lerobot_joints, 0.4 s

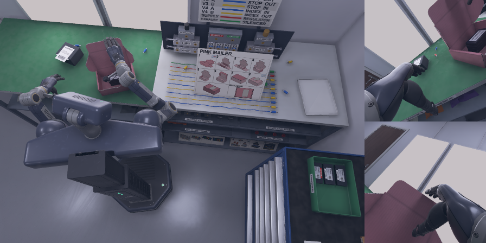R joints 21 43 -52 110 -5 -48 36, 590 -14 1103, 79 29 -54, 51 18 84, 96, tips 15 -12 123, 21 104 125, 4 106 125, -13 107 122, -27 101 104. L joints 49 34 -15 122 44 -104 -13, 448 311 989, 26 -6 -96, -94 20 -27, 96, tips 14 12 123, 21 -106 124, 4 -106 125, -12 -107 122, -28 -103 103. Torso joints 521. Base. Camera -324 -330 2140, 38 -3 -92, -12 -99 -1
{"right_j1.pos": 21.4, "right_j2.pos": 43.3, "right_j3.pos": -52.1, "right_j4.pos": 110.4, "right_j5.pos": -5.4, "right_j6.pos": -47.8, "right_j7.pos": 36.4, "right_grip.pos": 100, "right_thumb_x.pos": 14.6, "right_thumb_y.pos": -11.8, "right_thumb_z.pos": 122.7, "right_index_x.pos": 20.8, "right_index_y.pos": 103.8, "right_index_z.pos": 124.9, "right_middle_x.pos": 3.7, "right_middle_y.pos": 105.8, "right_middle_z.pos": 125.4, "right_ring_x.pos": -12.6, "right_ring_y.pos": 106.6, "right_ring_z.pos": 121.9, "right_little_x.pos": -27.3, "right_little_y.pos": 101.5, "right_little_z.pos": 103.8, "left_j1.pos": 48.7, "left_j2.pos": 34.2, "left_j3.pos": -14.9, "left_j4.pos": 121.8, "left_j5.pos": 44.2, "left_j6.pos": -104.3, "left_j7.pos": -13.3, "left_grip.pos": 100, "left_thumb_x.pos": 14.5, "left_thumb_y.pos": 11.9, "left_thumb_z.pos": 123.1, "left_index_x.pos": 21.3, "left_index_y.pos": -106.1, "left_index_z.pos": 124.0, "left_middle_x.pos": 3.6, "left_middle_y.pos": -106.0, "left_middle_z.pos": 125.1, "left_ring_x.pos": -12.4, "left_ring_y.pos": -106.8, "left_ring_z.pos": 121.6, "left_little_x.pos": -27.7, "left_little_y.pos": -103.1, "left_little_z.pos": 102.9, "t1.pos": 520.8, "forward.pos": 0.0, "left.pos": 0.0, "turn_left.pos": 0.0}

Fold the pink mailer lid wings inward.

{"right_j1.pos": 18.9, "right_j2.pos": 44.5, "right_j3.pos": -50.3, "right_j4.pos": 101.8, "right_j5.pos": -6.9, "right_j6.pos": -40.5, "right_j7.pos": 37.8, "right_grip.pos": 100, "right_thumb_x.pos": 14.7, "right_thumb_y.pos": -12.0, "right_thumb_z.pos": 122.7, "right_index_x.pos": 20.9, "right_index_y.pos": 105.6, "right_index_z.pos": 124.2, "right_middle_x.pos": 3.7, "right_middle_y.pos": 106.0, "right_middle_z.pos": 125.4, "right_ring_x.pos": -12.5, "right_ring_y.pos": 106.5, "right_ring_z.pos": 121.9, "right_little_x.pos": -28.1, "right_little_y.pos": 104.2, "right_little_z.pos": 102.3, "left_j1.pos": 48.7, "left_j2.pos": 34.2, "left_j3.pos": -14.8, "left_j4.pos": 121.9, "left_j5.pos": 44.3, "left_j6.pos": -104.4, "left_j7.pos": -13.3, "left_grip.pos": 100, "left_thumb_x.pos": 14.7, "left_thumb_y.pos": 11.5, "left_thumb_z.pos": 123.0, "left_index_x.pos": 21.1, "left_index_y.pos": -106.0, "left_index_z.pos": 124.3, "left_middle_x.pos": 3.7, "left_middle_y.pos": -105.5, "left_middle_z.pos": 125.5, "left_ring_x.pos": -12.6, "left_ring_y.pos": -106.9, "left_ring_z.pos": 121.6, "left_little_x.pos": -27.9, "left_little_y.pos": -104.2, "left_little_z.pos": 101.9, "t1.pos": 520.7, "forward.pos": 0.1, "left.pos": 0.1, "turn_left.pos": 0.0}
